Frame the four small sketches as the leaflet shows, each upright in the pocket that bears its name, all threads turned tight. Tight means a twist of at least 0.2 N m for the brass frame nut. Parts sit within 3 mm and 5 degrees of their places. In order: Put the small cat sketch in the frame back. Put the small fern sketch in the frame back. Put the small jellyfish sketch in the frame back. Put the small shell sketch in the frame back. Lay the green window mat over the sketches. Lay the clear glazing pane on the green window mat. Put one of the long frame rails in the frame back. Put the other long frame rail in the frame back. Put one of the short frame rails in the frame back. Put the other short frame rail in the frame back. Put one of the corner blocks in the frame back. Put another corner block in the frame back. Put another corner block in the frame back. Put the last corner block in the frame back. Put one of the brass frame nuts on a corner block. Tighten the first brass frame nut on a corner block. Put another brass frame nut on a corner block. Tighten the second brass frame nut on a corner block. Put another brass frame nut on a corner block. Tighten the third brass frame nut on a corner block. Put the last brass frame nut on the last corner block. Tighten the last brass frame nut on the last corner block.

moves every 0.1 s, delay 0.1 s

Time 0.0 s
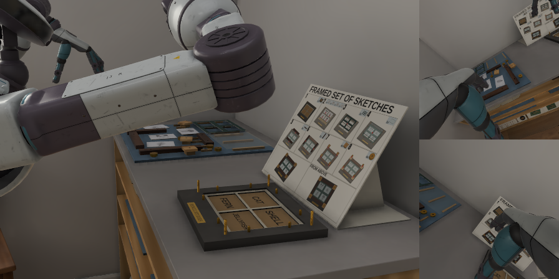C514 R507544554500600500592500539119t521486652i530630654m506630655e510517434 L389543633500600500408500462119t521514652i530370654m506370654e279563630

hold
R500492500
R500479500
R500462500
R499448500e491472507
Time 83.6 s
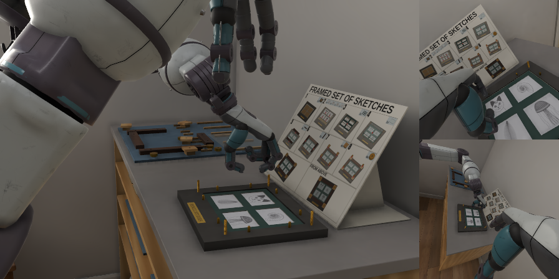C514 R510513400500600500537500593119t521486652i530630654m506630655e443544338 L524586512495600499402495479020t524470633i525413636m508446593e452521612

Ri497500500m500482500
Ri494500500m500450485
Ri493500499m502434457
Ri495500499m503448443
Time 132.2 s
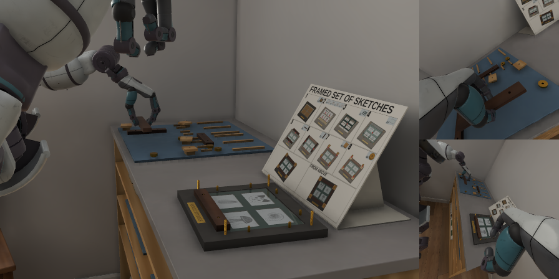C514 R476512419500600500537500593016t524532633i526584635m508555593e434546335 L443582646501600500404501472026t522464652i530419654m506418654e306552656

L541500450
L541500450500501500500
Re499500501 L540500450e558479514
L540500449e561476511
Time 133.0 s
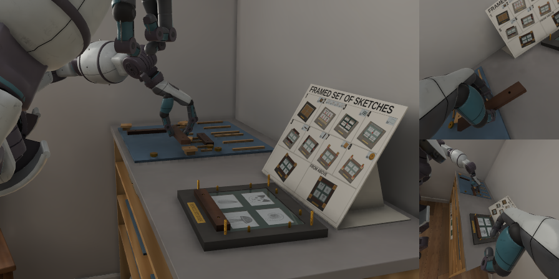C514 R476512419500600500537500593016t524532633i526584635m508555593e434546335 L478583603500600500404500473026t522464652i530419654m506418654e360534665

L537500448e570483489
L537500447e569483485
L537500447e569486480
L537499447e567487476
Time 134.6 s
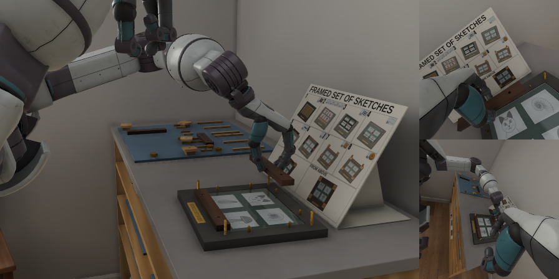C514 R476512419500600500537500593016t524532633i526584635m508555593e434546335 L540583511499600499403499475026t522464652i530419654m506418654e456520605

L520518467e520510467
L512524482e512513483
L505525494e506514495
L501516501
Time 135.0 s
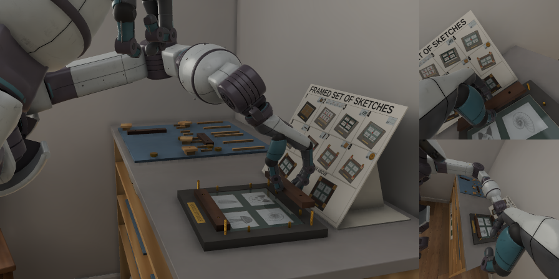C514 R476512419500600500537500593016t524532633i526584635m508555593e434546335 L546592501499600500403499476026t522464652i530419654m506418654e463524595

hold
hold
hold
hold
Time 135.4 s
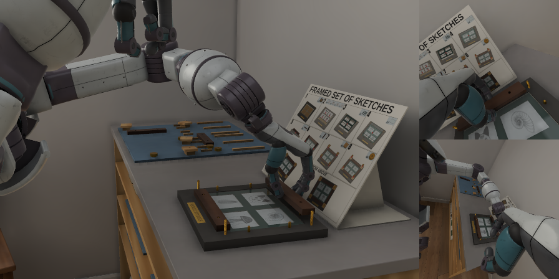C514 R476512419500600500537500593016t524532633i526584635m508555593e434546335 L546594501500600499403499476026t522464652i530419654m506418654e463526596

L501501500500501500500t500489497
L501502500
L501503500
L500504500
L500505500
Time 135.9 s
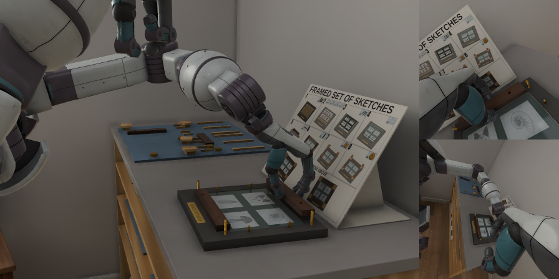C514 R476512419500600500537500593016t524532633i526584635m508555593e434546335 L546595501500600499403499477026t521464652i530419654m506418654e463526596

L500506500
L500506500
L500506500
L500504500
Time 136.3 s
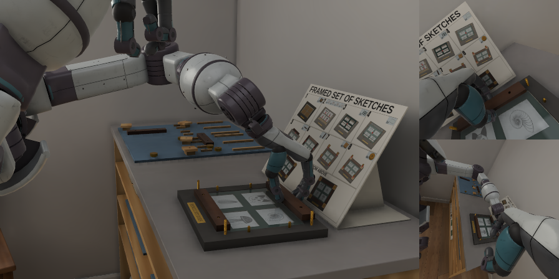C514 R476512419500600500537500593016t524532633i526584635m508555593e434546335 L546597501500600499403499477026t522464652i530419654m506418654e463528596

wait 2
L500501500t500492498i500505499m500503499
Lt500498500i500502500m500501500
Lt500501500i500499500m500499500
hold
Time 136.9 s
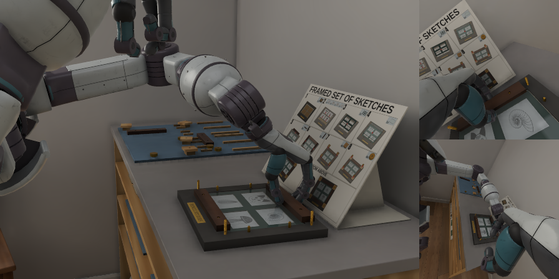C514 R476512419500600500537500593016t524532633i526584635m508555593e434546335 L546598501500600499403500477027t521466653i530419654m505418654e463528596

Li500499500m500499500
Lt500501500i500498500m500499500
Lt500503500i500496500m500496500
Lt500507500i500492500m500494500
Li500491500m500494500
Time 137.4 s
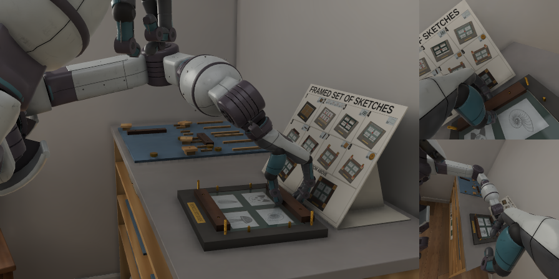C514 R476512419500600500537500593016t524532633i526584635m508555593e434546335 L546598501500600499403500477036t521470652i530414654m505414654e463528596

Lt500504501i500494501
L500497500t500503501i500499501
L499486501e498492501
L498474505t500501500i500502500e494485504
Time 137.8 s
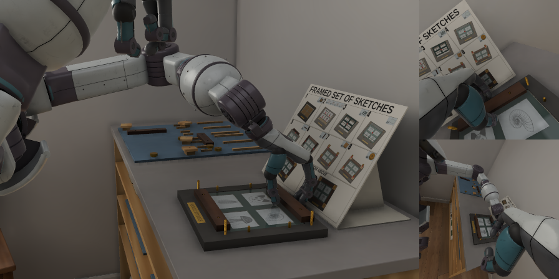C514 R476512419500600500537500593016t524532633i526584635m508555593e434546335 L546596501500600499403499477045t521475653i530409655m505410654e463527596

L495465517t500499500e488480515
L491465532e481481528
L486478547e475490540
L483491556e470496547
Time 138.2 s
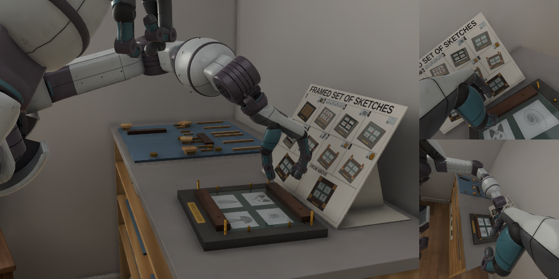C514 R476512419500600500537500593016t524532633i526584635m508555593e434546335 L542583514500600499403500477044t521474653i530410655m505410654e455520607

L481501559e467502549
L480499558e464501547
L476501557e461503546
L474499556e459503543
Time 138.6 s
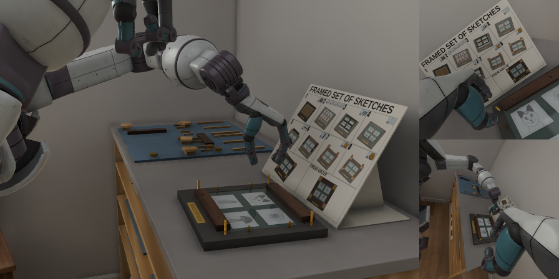C514 R476512419500600500537500593016t524532633i526584635m508555593e434546335 L533583539500600499403500477043t521474653i530410655m505410654e439521628

L472500554e456505542
L470500554e454506539
L468501553e451506537
L468500552e449506534
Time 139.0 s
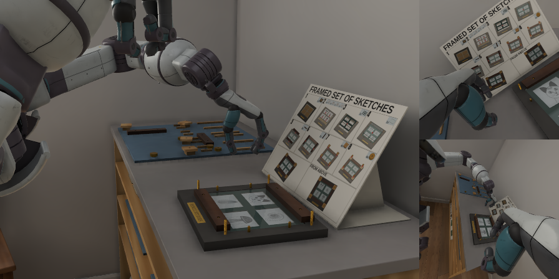C514 R476512419500600500537500593016t524532633i526584635m508555593e434546335 L520583562501600499403501477043t521474653i530410655m505410654e419523645

L470500553e449508530
L473500555e446508528
L477500557e446510525
L480501558e450512520
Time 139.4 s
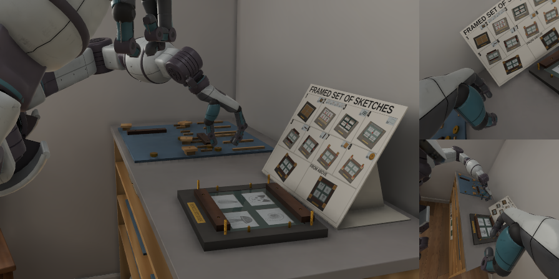C514 R476512419500600500537500593016t524532633i526584635m508555593e434546335 L508583585501600499403500477043t521474653i530410655m505410654e395528658

L484500559500499501500e452511517
L486500560e456512513
L488501561e457511511
L490500560e462509508
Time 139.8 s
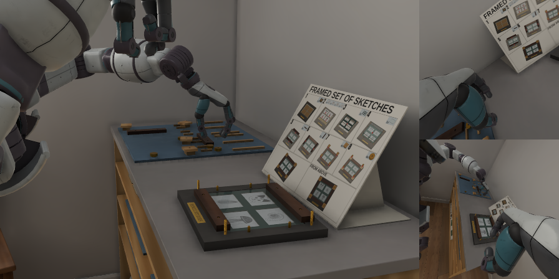C514 R476512419500600500537500593016t524532633i526584635m508555593e434546335 L501583611500600499403500477043t521474653i530410655m505410654e375533664

L492499561e465507506
L492501561e472509504
L493501561e475509503
L494500561e479507502
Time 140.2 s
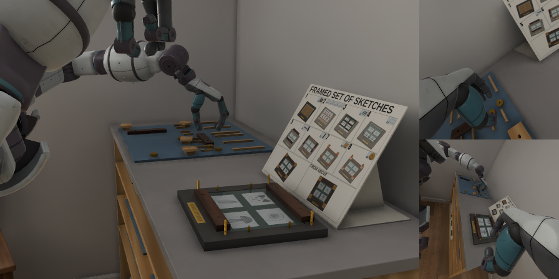C514 R476512419500600500537500593016t524532633i526584635m508555593e434546335 L498583637500600499403500477043t521474653i530410655m505410654e362536665

L493501561e482505501
L493503557
L494511547
L496519535
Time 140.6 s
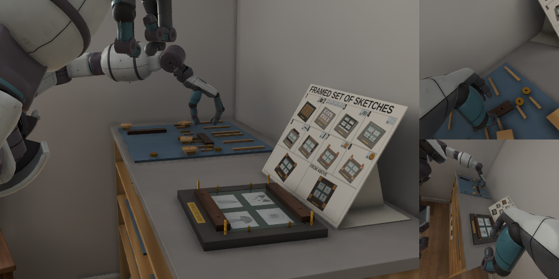C514 R476512419500600500537500593016t524532633i526584635m508555593e434546335 L495585661500600499403500477043t521474653i530410655m505410654e356539666

L498524520
L499523508
L500514501
hold
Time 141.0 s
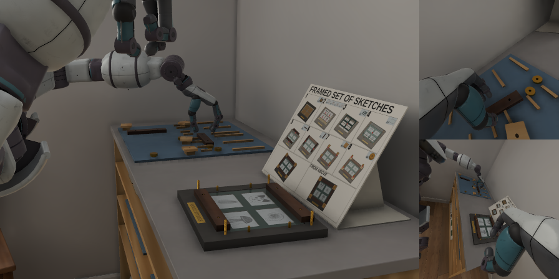C514 R476512419500600500537500593016t524532633i526584635m508555593e434546335 L494593667500600499403500476043t521474653i530410655m505410654e354542666

hold
hold
L500502500
L500508500
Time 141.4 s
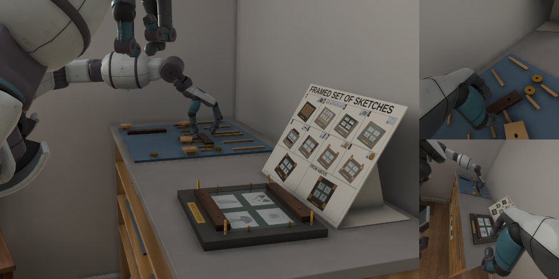C514 R476512419500600500537500593016t524532633i526584635m508555593e434546335 L494594667500600499403500476043t521474653i530410655m505410654e354542666

L500515500
L500517500
L500515500
L500508499
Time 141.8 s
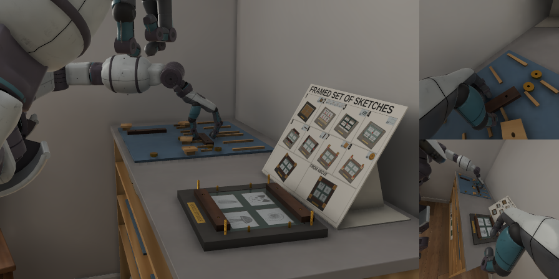C514 R476512419500600500537500593016t524532633i526584635m508555593e434546335 L494600667500600499403500476043t521474653i530410655m505410654e355544666

L500501499t500498500i500503500m500501501
L499500500t500494500i500506500m500505501
L500500500t500491500i500509500m500508500
Lt500490500i500506500m500510500
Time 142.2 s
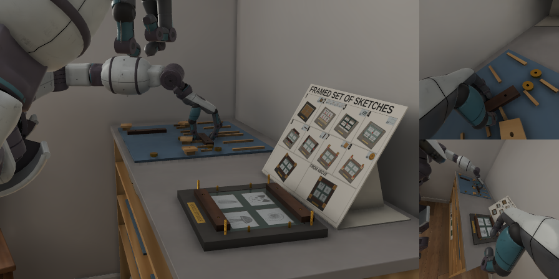C514 R476512419500600500537500593016t524532633i526584635m508555593e434546335 L494600667501600499403500476033t521468653i530416655m505415655e354544666

L500500500t500496500i500506500m500506500
Lt500501500i500502500m501500500
Lt501495499i500505499m501501499
Lt501489497i500507498m500503498
Lt501485496i500509497m500505498
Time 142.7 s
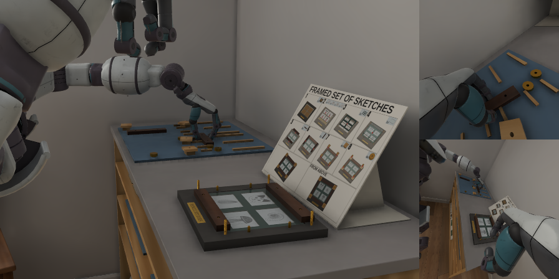C514 R476512419500600500537500593016t524532633i526584635m508555593e434546335 L494600667500600499403500476027t521466654i530419655m506418655e354544666

L500501500
Lt501486496i499510497m500506498
hold
hold
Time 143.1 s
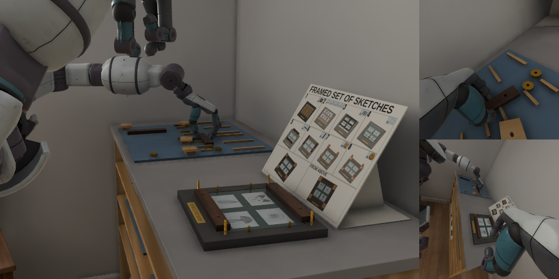C514 R476512419500600500537500593016t524532633i526584635m508555593e434546335 L494600666501600499403500476025t521464653i530419655m506419654e354544666

hold
L500487500
L500473498500501500500
L501460485500505500500
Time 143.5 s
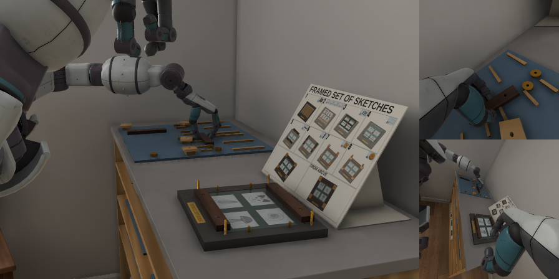C514 R476512420500600500537500593016t524532633i526584635m508555593e434546335 L494597666500600499403500476025t521465653i529419654m505419654e354543666

L503458470500509500500
L504471453500514500500e509490500
L505489442500519501500e512493500
L505498437500521501500e515496500
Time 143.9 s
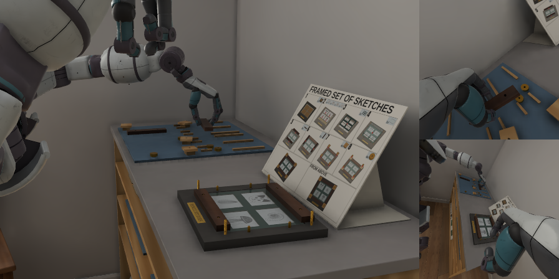C514 R476512419500600500537500593016t524532633i526584635m508555593e434546335 L495583651501600500400501493025t521465653i529419654m505419654e358540666

L506501436499521500500e518498500
L506500436499521500500e521497499
L505500435499521500500e525496498
L506500434499520500500e528496497
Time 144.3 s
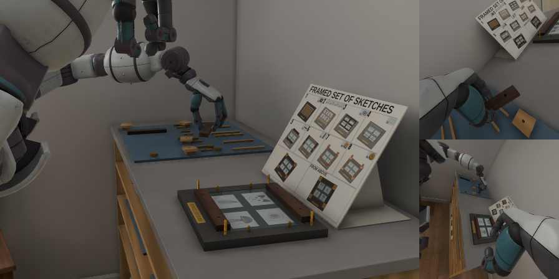C514 R476512419500600500537500593016t524532633i526584635m508555593e434546335 L498583624500600500403500524025t521465653i529419654m505419654e366538665

L507500435499520500500e533497495
L508500435499521501500e537498494
L509500436499521501500e541499492
L511501436499521500500e544497489
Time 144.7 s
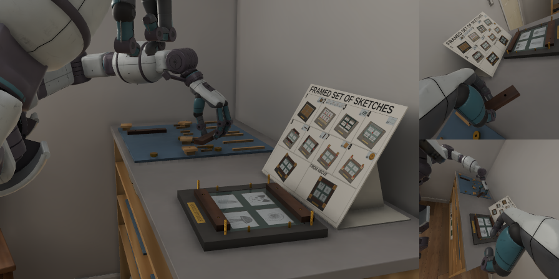C514 R476512419500600500537500593016t524532633i526584635m508555593e434546335 L501582596500600500414500552025t521465653i529419654m505419654e382537663

L514501436499521500500e548497486
L518500437499521500500e553500482
L520501438499521500500e556503478
L520499439499521500500e556502474
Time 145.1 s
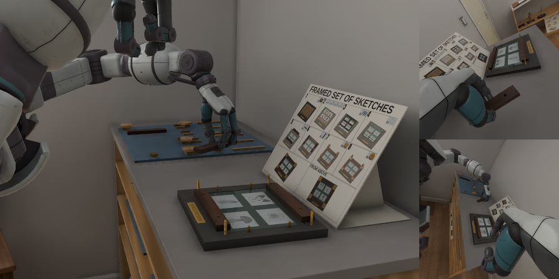C514 R476512419500600500537500593016t524532633i526584635m508555593e434546335 L507583569500600500435500576025t521465653i529419654m505419654e405536655

L516501438499520500500e553502472
L513500437499520500500e551502469
L510502438499520500500e549505467
L508508447499517500500
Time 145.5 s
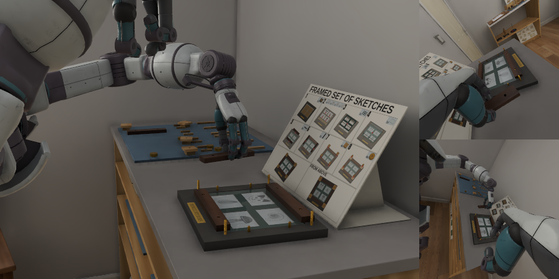C514 R476512419500600500537500593016t524532633i526584635m508555593e434546335 L514582542500600499461500592025t521465653i529419654m505419654e428537642

L506519460500513500500
L504523477500507499500
L501524490499503499500e507513495
L500515498
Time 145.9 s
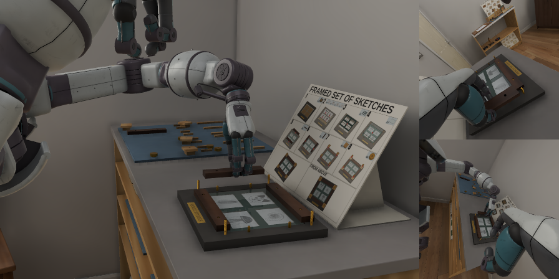C514 R476512419500600500537500593016t524532633i526584635m508555593e435546335 L517591528500600500476500597025t521465653i529419654m505419654e437543635

hold
hold
hold
hold
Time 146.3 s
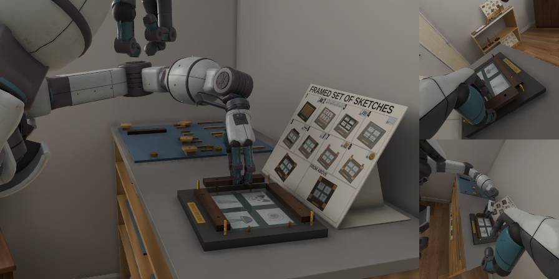C514 R476512419500600500537500593016t524532633i526584635m508555593e435546335 L516593527500600499477501597025t521465653i529419654m505419654e437544635

L500501500
L501502500500501500500
L501503499
L500504499
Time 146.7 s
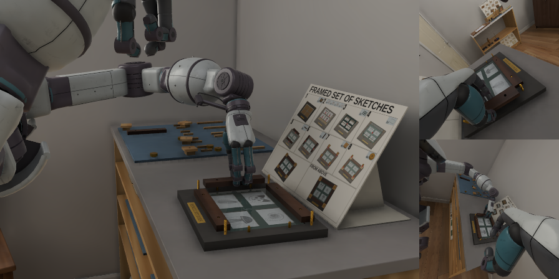C514 R476512419500600500537500593016t524532633i526584635m508555593e435546335 L517594527500600499478501597025t521465653i529419654m505419654e437545635

L500505500
L500506501
L500506500
L500506500
